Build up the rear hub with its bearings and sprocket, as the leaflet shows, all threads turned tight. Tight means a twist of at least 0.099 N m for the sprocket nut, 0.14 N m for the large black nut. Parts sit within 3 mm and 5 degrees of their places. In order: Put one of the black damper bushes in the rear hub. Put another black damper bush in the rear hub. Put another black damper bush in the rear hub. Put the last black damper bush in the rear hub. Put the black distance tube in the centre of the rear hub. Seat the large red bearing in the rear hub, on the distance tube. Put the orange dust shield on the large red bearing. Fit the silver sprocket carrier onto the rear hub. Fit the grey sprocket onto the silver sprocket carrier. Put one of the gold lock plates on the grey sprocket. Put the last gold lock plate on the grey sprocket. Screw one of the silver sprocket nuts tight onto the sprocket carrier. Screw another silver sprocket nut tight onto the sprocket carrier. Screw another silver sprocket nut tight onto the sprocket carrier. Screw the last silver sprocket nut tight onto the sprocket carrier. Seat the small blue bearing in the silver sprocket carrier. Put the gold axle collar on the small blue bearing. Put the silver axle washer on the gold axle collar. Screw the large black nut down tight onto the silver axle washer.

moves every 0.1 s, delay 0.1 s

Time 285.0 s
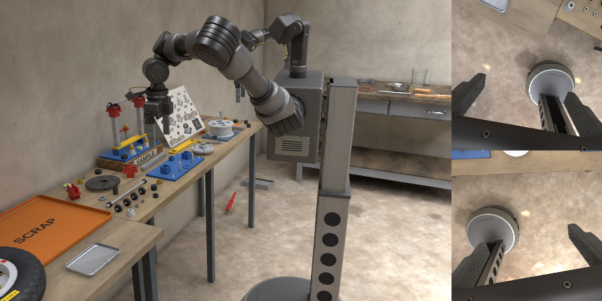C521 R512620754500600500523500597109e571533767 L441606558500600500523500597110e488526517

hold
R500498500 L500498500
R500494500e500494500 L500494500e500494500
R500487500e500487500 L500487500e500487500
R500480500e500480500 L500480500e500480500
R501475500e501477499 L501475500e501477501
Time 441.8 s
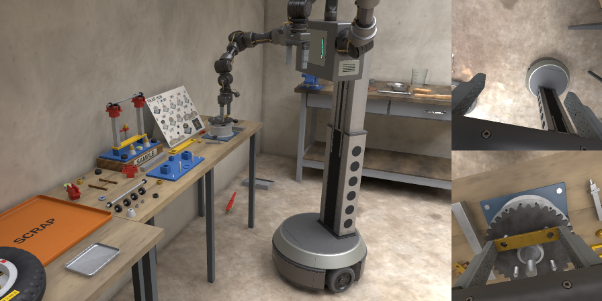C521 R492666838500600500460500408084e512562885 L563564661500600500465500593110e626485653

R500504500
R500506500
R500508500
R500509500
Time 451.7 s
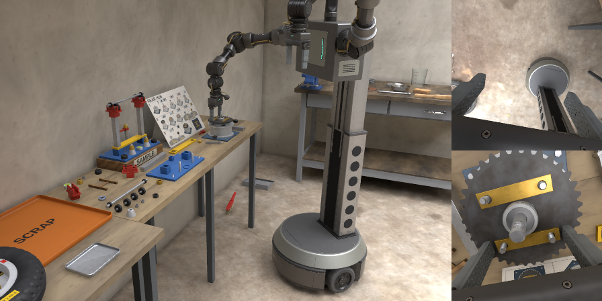C521 R478671845500600500458500409094e510563881 L564564661500600500465500593110e626485654

R500494500
R500481500
R503466503500499500500
R511456507500498500500
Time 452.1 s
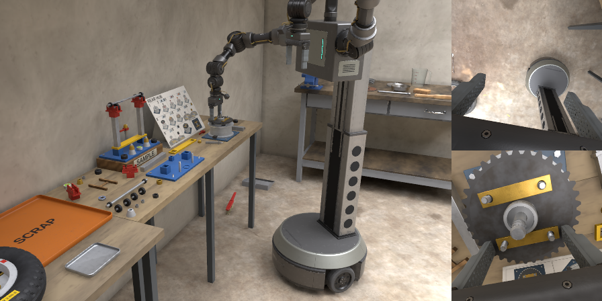C521 R478668845500600500458500409092e510561882 L563564661500600500465500593110e626485654

R524461516500495500460e513475531
R537476524500493500460e520483538
R546493531500491499460e526492542
R548503533500490499460e529499542
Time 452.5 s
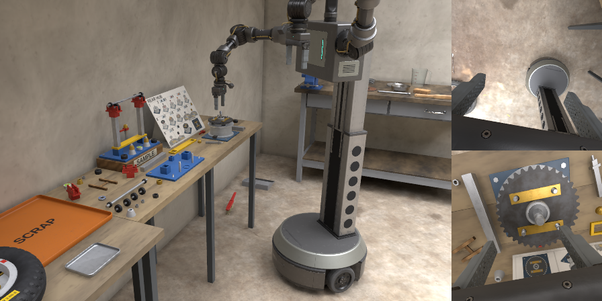C521 R486654850499600500464500407080e515552893 L564565661500600500465500593110e626485654

R549508533500490499460e529502538
R550510533500490500472
R547513530500490500500
R546521529500491499500
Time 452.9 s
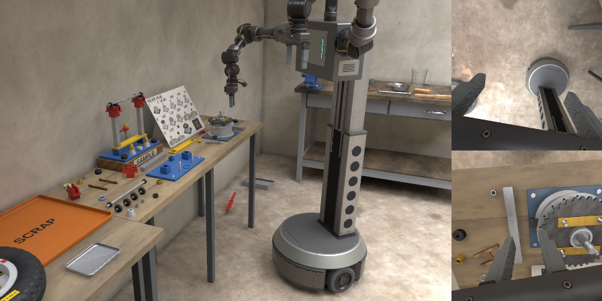C521 R505656863499600500476500403025e527553908 L563564662500600500465500594110e626485653

R538532525500492499500
R529543520500494500500
R518551513500496500500
R509555507e497531492
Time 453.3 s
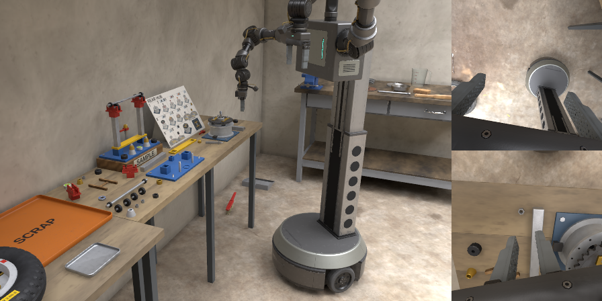C521 R520668872500600500487500401024e536558916 L564564661500600500465500593110e626485654

R503550502
R501540500
R500525499
R500511500
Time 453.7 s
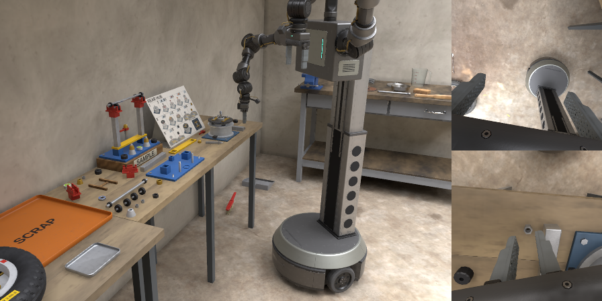C521 R522687874501600500489500401024e533569912 L563564661500600500465500593110e626485653

R500502500
hold
hold
R499500499500488500500
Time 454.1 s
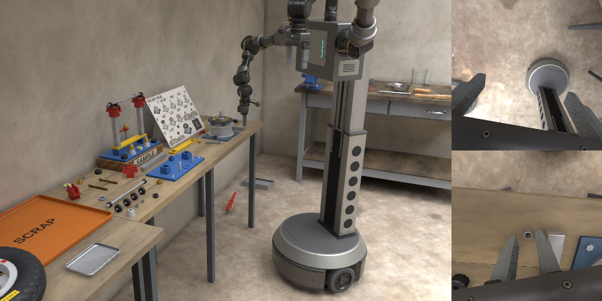C521 R523690874500600500489500401024e533571911 L564564661500600500465500593110e626485653

R499500499499477500500
R499500499499472500500
R499499500499475501500
R499500499500484501500
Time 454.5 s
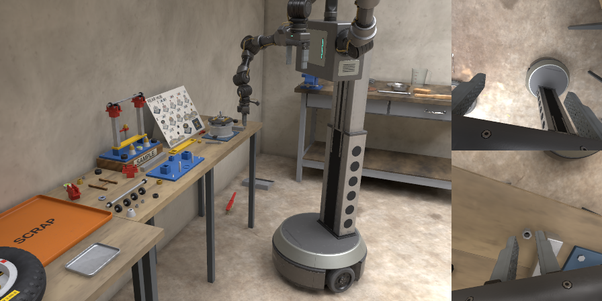C521 R522690874500600499516499401024e533570911 L563564661500600500465500593110e626485653

R500500500
hold
hold
hold
R501505500
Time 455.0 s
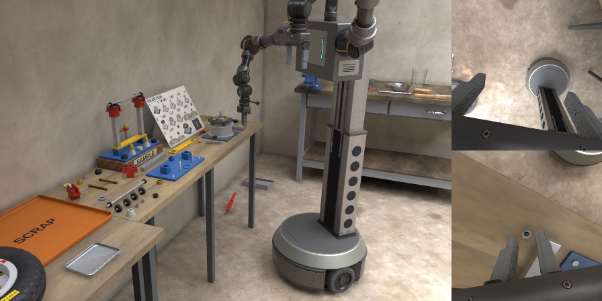C521 R522690874499600500526500403024e532570910 L563564661500600500465500593110e626485653

R501511501500500499500
R501514501
R500512500
R500508500
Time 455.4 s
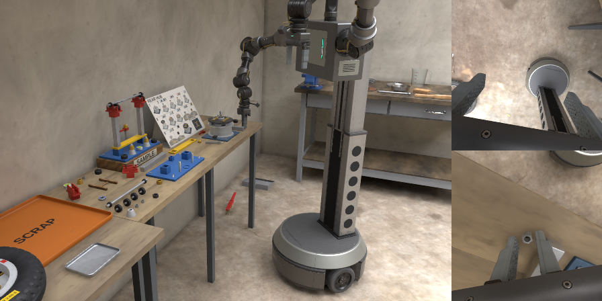C521 R522694874500600499526499403024e532572909 L564564661500600500465500593110e626485653

hold
R500500500
R500499500500501500475
hold
hold
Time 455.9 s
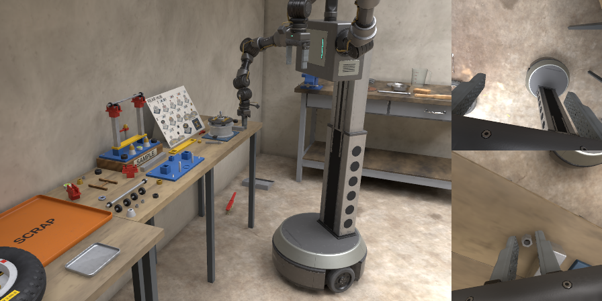C521 R522695874500600499526499403024e531574908 L564564661500600500465500593110e626485653

R500500500
hold
hold
R501487500
R500472500
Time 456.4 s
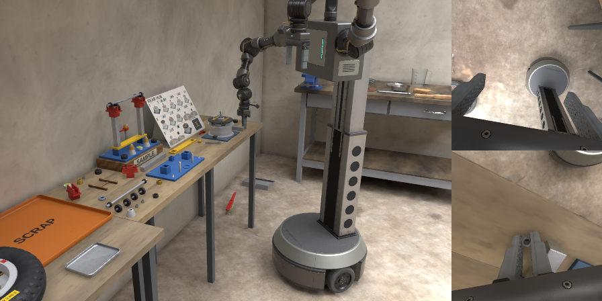C521 R522695874500600499525499403012e531574908 L563564661500600500465500593110e626485653

R500455500
R499448499500497500500
R491448494501486500500
R481454489501473500500
